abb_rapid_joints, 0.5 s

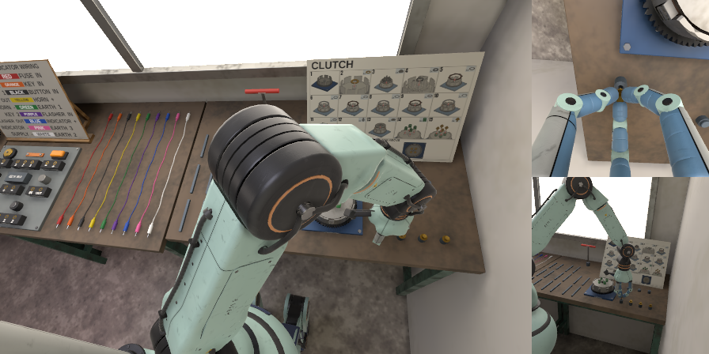R joints 49 27 113 12 34 -33, 275 -344 51, 0 -1 -100, 90 -44 0, 6, tips 0 -11 146, 10 5 145, -10 5 145. Torso joints 236. Base. Camera 21 -212 810, 45 23 -87, 15 -97 -18
MoveAbsJ [48.7,27.3,112.8,12.3,33.9,-32.7], vmax, fine, tool0;
g_MoveTo 6.0;
Set_thumb [0.0,-11.3,145.6];
Set_index [9.5,4.9,145.3];
Set_middle [-9.7,5.0,145.4];
Set_torso [235.9];
Set_base [0.0,0.0,0.0];

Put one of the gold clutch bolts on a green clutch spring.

MoveAbsJ [40.5,18.6,112.9,9.5,41.5,-19.1], vmax, fine, tool0;
g_MoveTo 0.0;
Set_thumb [0.0,-6.9,143.5];
Set_index [2.4,1.2,141.6];
Set_middle [-2.1,1.2,141.7];
Set_base [0.0,-0.1,0.0];
